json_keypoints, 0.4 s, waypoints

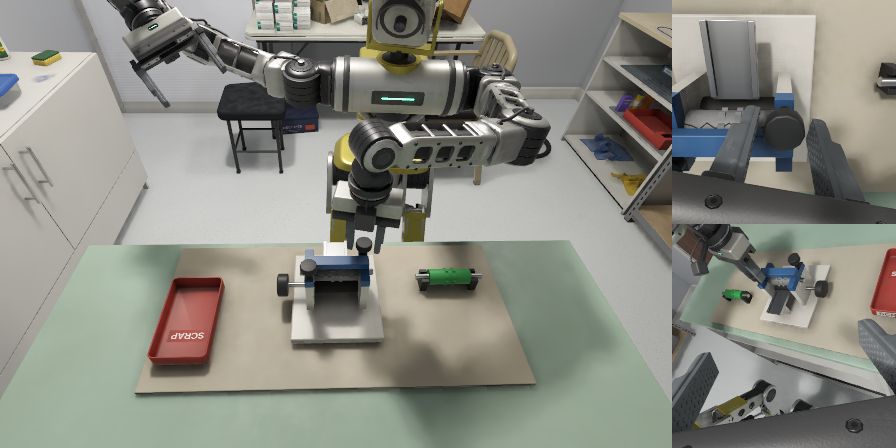R 271 -396 1187, 55 63 -55, 57 -77 -30, 110. L 464 -73 984, 0 0 -100, 15 99 0, 38. Camera 931 -114 1498, -71 -2 -71, -4 100 2
{"right": {"points": [205.3, -470.8, 1253.2, 234.5, -346.0, 1206.5, 308.3, -445.6, 1167.3]}, "left": {"points": [463.9, -72.9, 1103.7, 468.0, -44.5, 983.6, 459.0, -101.8, 983.7]}}

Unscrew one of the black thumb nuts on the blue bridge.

{"right": {"points": [205.3, -470.8, 1253.2, 234.5, -345.9, 1206.5, 308.3, -445.5, 1167.3]}, "left": {"points": [463.9, -72.8, 1103.5, 465.0, -63.1, 983.5, 462.1, -82.9, 983.6]}}
